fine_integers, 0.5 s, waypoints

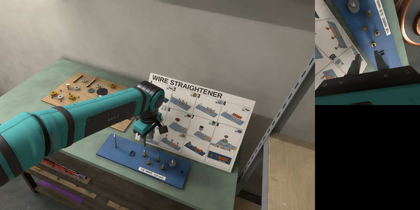R 509 -346 84, -1 -1 -100, -80 60 0, 38. Camera -41 -347 763, 74 -4 -67, 1 -100 7
50914,-34644,8358,14071,-27988,19,3839

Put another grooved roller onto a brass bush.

59266,-22153,7963,14135,-28024,-32,4239
